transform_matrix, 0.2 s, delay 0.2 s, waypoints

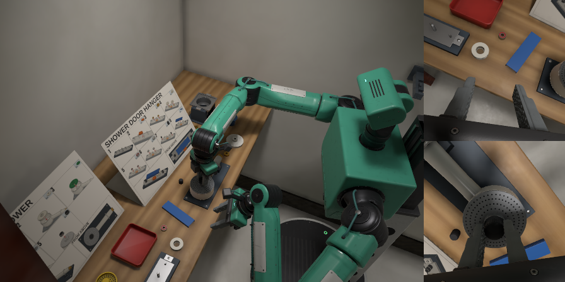R 584 69 96, 1 0 -100, -69 72 0, 25. L 505 260 160, 63 1 -77, 2 -100 0, 50. Camera 471 818 1100, 8 -68 -72, -98 -17 5
right matrix: -0.721 -0.693 0.005 0.584 -0.693 0.721 0.001 0.069 -0.004 -0.003 -1.000 0.096; gripper: 0.025
left matrix: 0.774 0.016 0.633 0.505 0.015 -1.000 0.008 0.260 0.633 0.004 -0.774 0.160; gripper: 0.050

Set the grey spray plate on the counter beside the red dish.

right matrix: -0.502 -0.865 0.012 0.585 -0.865 0.502 0.003 0.069 -0.009 -0.009 -1.000 0.100; gripper: 0.000
left matrix: 0.773 0.017 0.634 0.504 0.015 -1.000 0.008 0.260 0.634 0.004 -0.774 0.160
